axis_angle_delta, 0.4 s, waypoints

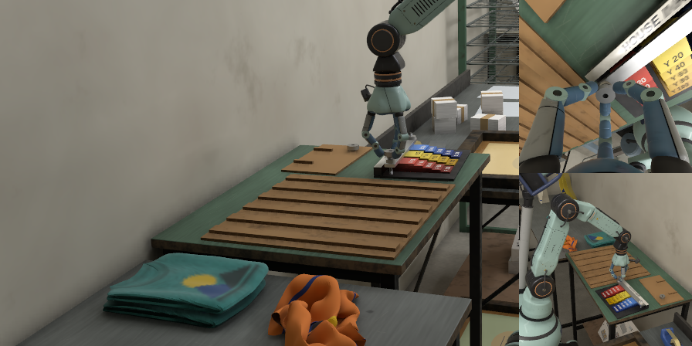R 397 31 63, 0 0 -100, -92 -40 0, 27, tips 0 -22 146, 18 11 146, -19 10 146. Base. Camera -210 1828 559, 45 -85 -27, -89 -45 -7

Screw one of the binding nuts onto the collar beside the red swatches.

position: -0.1 0.0 0.0; rotation: 0.00 0.00 1.00 46.7; gripper: 3.3; thumb: 0.0 -0.2 0.0; index: 0.4 0.2 0.0; middle: -0.2 0.2 0.0
base: 0.0 0.1 0.0
